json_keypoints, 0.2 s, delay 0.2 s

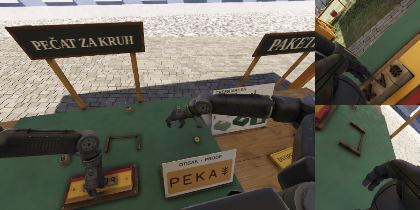R 437 -166 109, 0 0 -100, 41 91 0, 40, tips 13 13 104, 20 66 105, 5 66 105, -8 34 56, -18 33 50. L 264 201 54, 0 -3 -100, 100 -1 0, 55, tips 13 -7 105, 20 -75 106, 5 -74 105, -9 -34 54, -18 -33 48. Base. Camera 132 -15 612, 68 -13 -73, -19 -98 0
{"right": {"points": [437.6, -165.2, 228.6, 425.1, -193.0, 108.7, 449.5, -138.1, 108.5], "thumb": [12.6, 13.1, 104.3], "index": [19.8, 65.6, 105.3], "middle": [5.4, 65.9, 105.4], "ring": [-8.3, 33.7, 55.6], "little": [-17.6, 32.7, 50.3]}, "left": {"points": [264.0, 204.7, 173.6, 301.7, 201.0, 53.7, 226.4, 201.9, 53.6], "thumb": [12.6, -6.6, 105.5], "index": [19.7, -75.0, 106.0], "middle": [5.1, -74.0, 105.3], "ring": [-8.7, -33.9, 53.6], "little": [-18.0, -33.1, 48.2]}, "base": [0.0, 0.0, 0.000]}

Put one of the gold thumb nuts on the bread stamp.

{"right": {"points": [516.2, -203.3, 214.8, 493.0, -222.7, 94.9, 539.4, -184.4, 94.8], "thumb": [12.7, 13.6, 104.3], "index": [19.8, 66.1, 105.2], "ring": [-8.3, 33.8, 55.1], "little": [-17.4, 32.6, 50.3]}, "left": {"points": [271.8, 207.8, 207.6, 313.0, 215.7, 87.7, 232.6, 195.0, 87.5], "thumb": [12.7, -1.3, 104.3], "index": [20.0, -76.9, 104.8], "middle": [5.1, -77.3, 104.8], "ring": [-8.7, -33.9, 55.3], "little": [-18.0, -32.9, 49.9]}}
